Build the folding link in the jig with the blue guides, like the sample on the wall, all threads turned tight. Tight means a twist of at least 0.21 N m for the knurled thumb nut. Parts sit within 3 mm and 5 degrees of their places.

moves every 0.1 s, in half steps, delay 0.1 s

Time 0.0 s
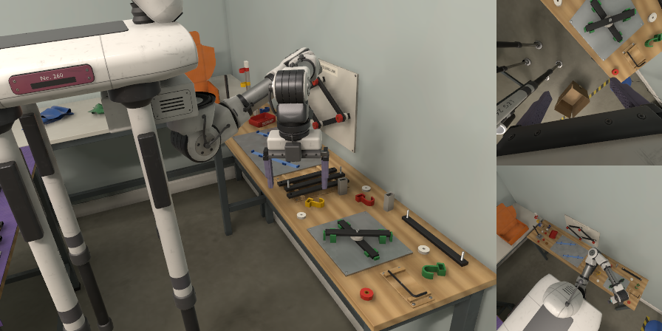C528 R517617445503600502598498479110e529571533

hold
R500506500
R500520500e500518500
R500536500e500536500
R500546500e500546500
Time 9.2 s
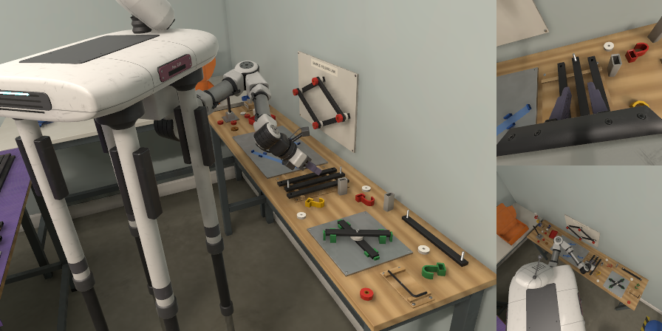C528 R543664547568569523533500405032e489598619

R515534510
R507534503
R500532500
R500528500
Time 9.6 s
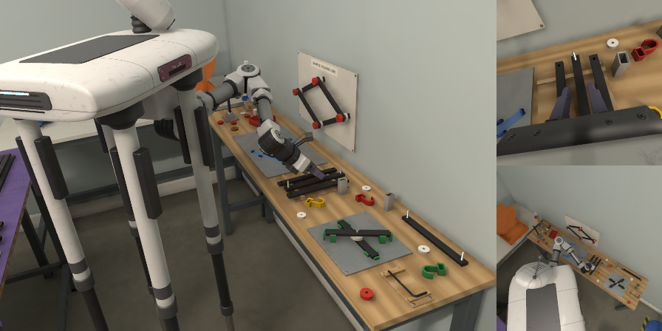C528 R545671548568569523533500405032e490602619

R500516500
hold
hold
hold
hold
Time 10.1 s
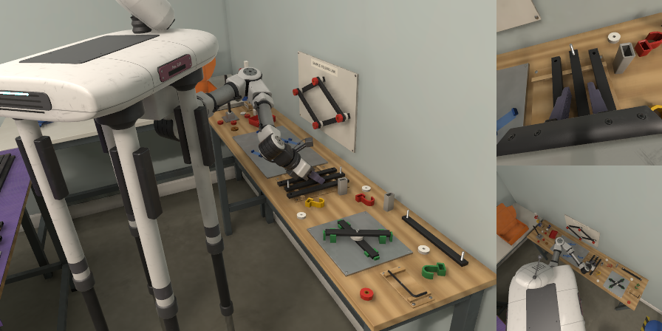C528 R545674548568569523533500405032e491603619

R500500500500500500468
hold
hold
hold
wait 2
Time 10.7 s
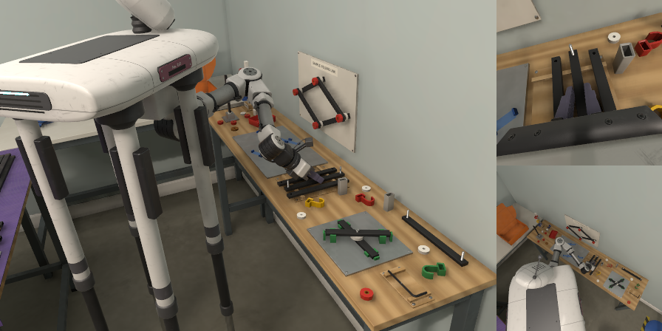C528 R545674548568569523533500405019e491603619

R502488501
R504468502
R513452500502506496500
R528448498504516487500e482462505
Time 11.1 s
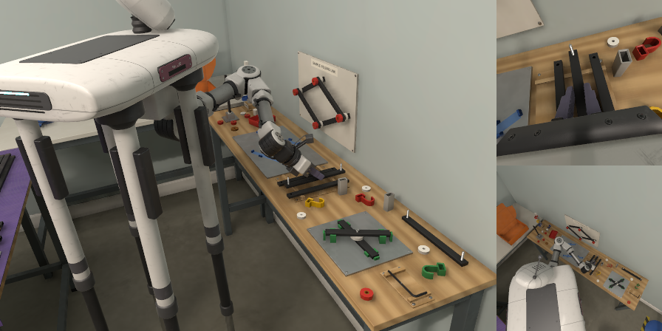C528 R547668548569569523531500405019e489600620

R537456498506522478500
R539466497505526476500
R538472494505528476500
R535476492503528475500
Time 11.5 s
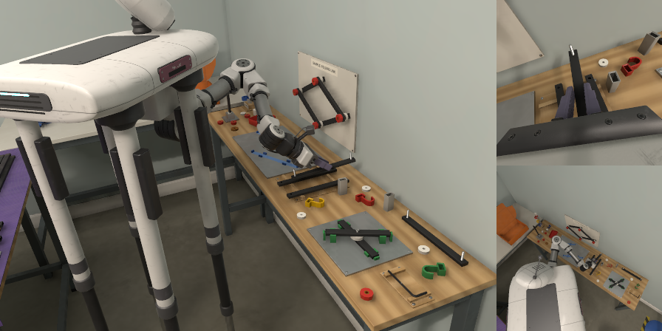C528 R555661548582556511513500401019e484595623

R531476495501528476500
R526474497501530476500
R519474498501530476500
R510476498498530477500
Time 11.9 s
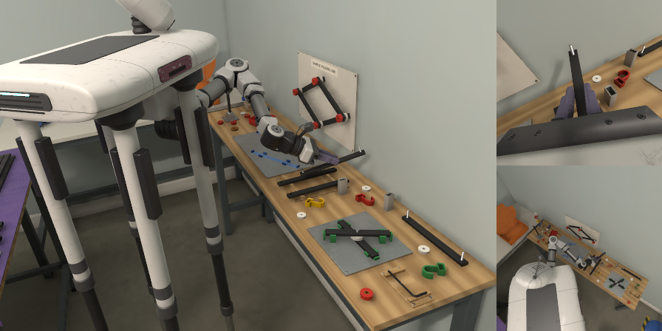C528 R560655547591540493492500400019e476596629

R503478499496530480500
R496478505496532480500
R487480509495534482500
R478484514494534484500
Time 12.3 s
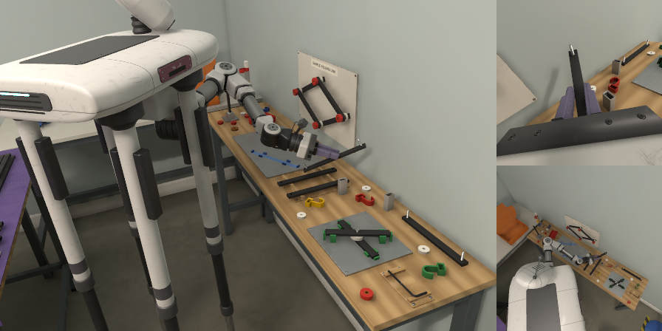C528 R560651547591527470468500405019e462602637

R466490524496534489500
R454498536498536495500
R443508550501536503500
R436518564506532510500
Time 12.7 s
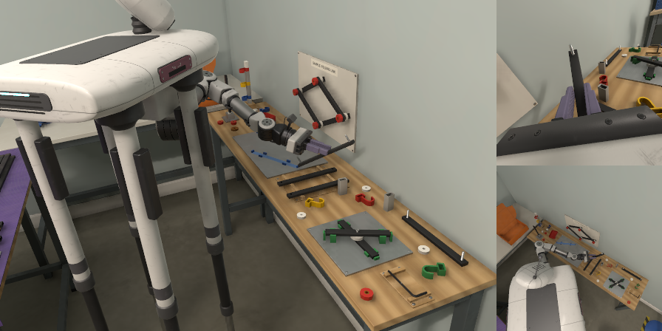C528 R550651554582523447445500416019e438610644

R433526574512526517500
R436532582516518521500
R438536583520512523500
R441536585522508524500
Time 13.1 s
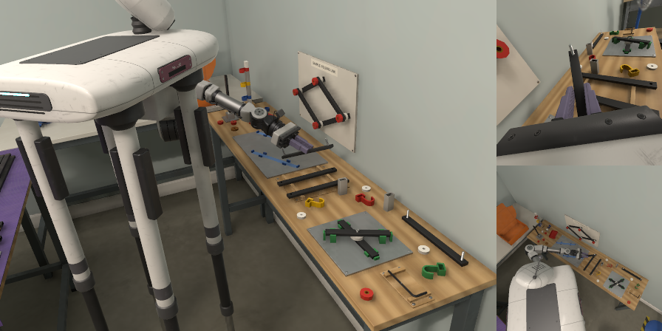C528 R536657571569540439434501425019e419602643

R439538584521506526500
R437540585521504526500
R440538578520502523500
R446532570519500520500
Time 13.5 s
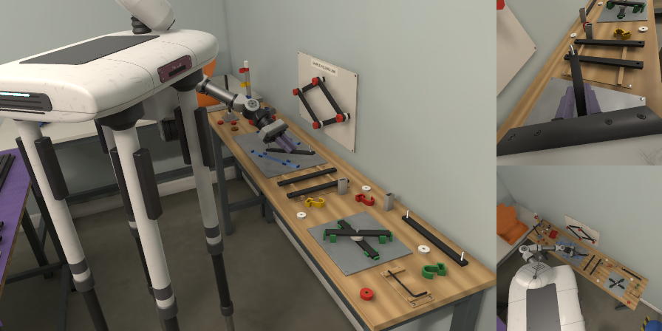C528 R523666589558560445431500428019e410588639

R458526555515500516500
R468518538510502511500
R482512523507502508500
hold
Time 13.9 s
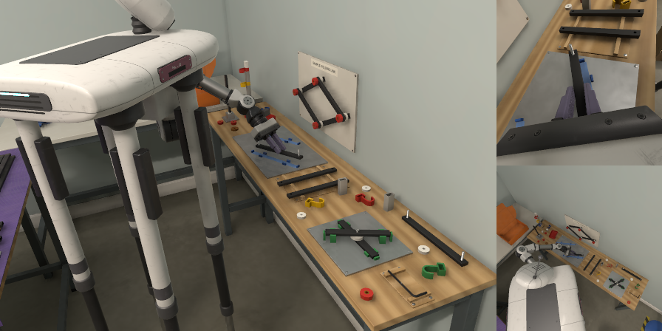C528 R516670598552569450430500428019e408582636

R499500502
hold
hold
R490510493
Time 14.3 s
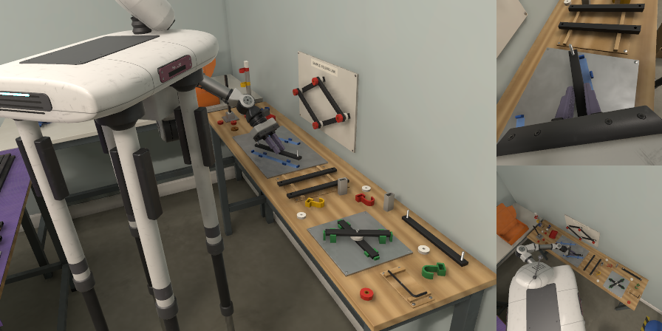C528 R515670599552570450430500428019e408582636

R480518486499498502500
R481522489
R487520494501500503500
R495518497
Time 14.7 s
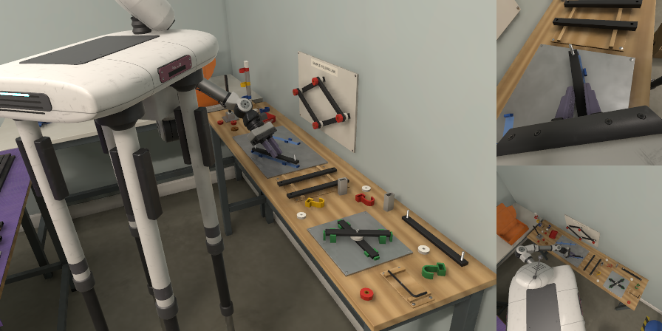C528 R512674596551570450431499428019e407582636

R498514499
hold
hold
hold
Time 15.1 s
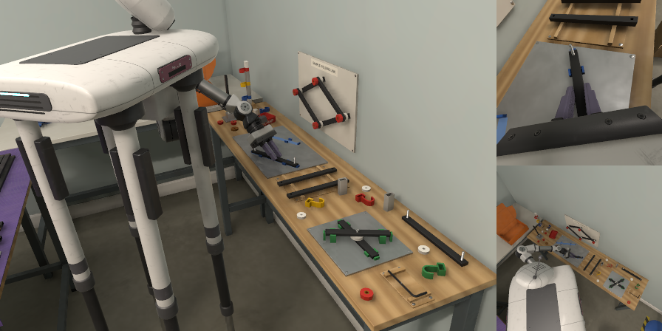C528 R512676596551570450431499428019e407584637

hold
R499502502502500501523
hold
hold
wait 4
